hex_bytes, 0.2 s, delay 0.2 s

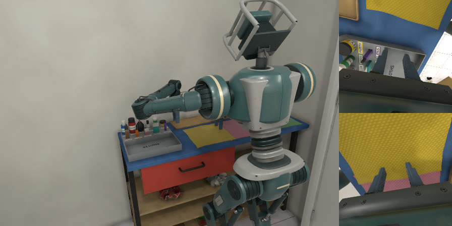R 269 642 1326, 0 100 0, -31 0 95, 46. L 5 549 1252, -1 100 -1, 31 0 -95, 36. Base. Camera 685, -2 37 93, 100 6 0

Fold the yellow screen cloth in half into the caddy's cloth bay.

8008008388008008009489F38338B48008008009D6800800800
